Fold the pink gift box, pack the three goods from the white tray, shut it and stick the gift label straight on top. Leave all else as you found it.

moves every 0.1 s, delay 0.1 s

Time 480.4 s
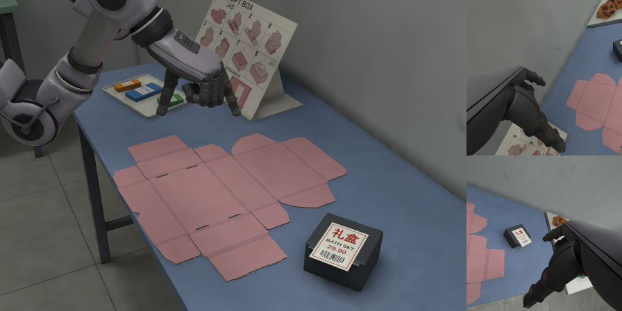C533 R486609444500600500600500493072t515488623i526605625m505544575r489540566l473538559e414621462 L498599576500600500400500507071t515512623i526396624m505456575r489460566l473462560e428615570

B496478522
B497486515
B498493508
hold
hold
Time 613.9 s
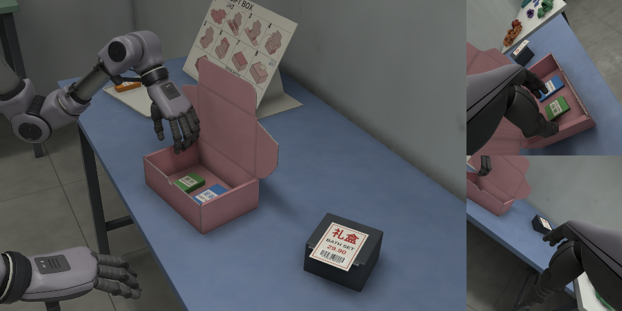C533 R448662394526595517580469551096t515488623i526605625m505606625r484606622l460602603e341634344 L460675529501600500432500573056t515489625i524417625m505417625r486417622l464417609e379670544

L469502541500501501500
L473503542
L481504542499501500500
L486505545499502500500
L493506547
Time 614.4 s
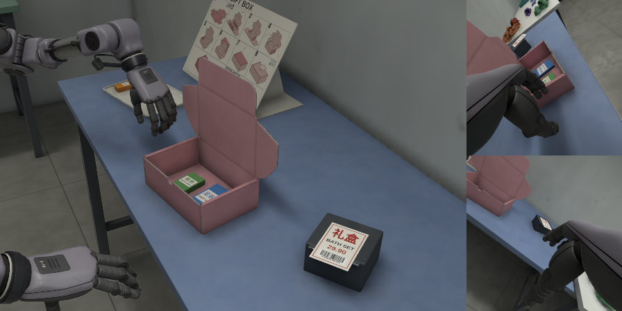C533 R448662394526595517580469551096t515488623i526605625m505606625r484606622l460602603e341634344 L446676551500600500433500574056t515489625i524417625m505417625r486417622l464417609e357649591

L500507549
L506508549
L510508551500501499500
L510508550
L508508550500501500500
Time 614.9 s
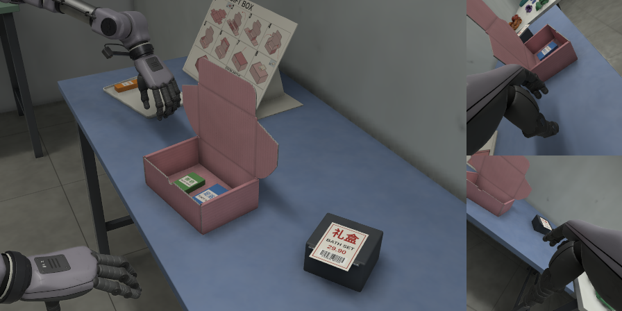C533 R448662394526595517580469551096t515488623i526605625m505606625r484606622l460602603e341634344 L447680578500600500434500576056t515489625i524417625m505417626r486417622l464417609e356608613

L505508549
L502508548500501500500
L497507546501502500500
L492506545
L488505545500501501500
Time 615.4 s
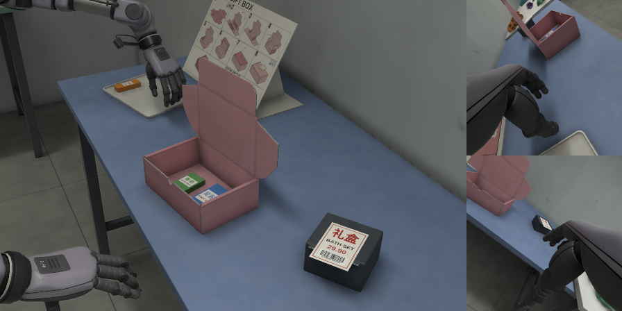C533 R448662394526595517580469551096t515488623i526605625m505606625r484606622l460602603e341634344 L448684604501600500436501577056t515489625i524417625m505417626r486417622l464417609e358612612

L484504544500501501500
L479504540
L474504540501501500500
L470503539
L466502538501502500500
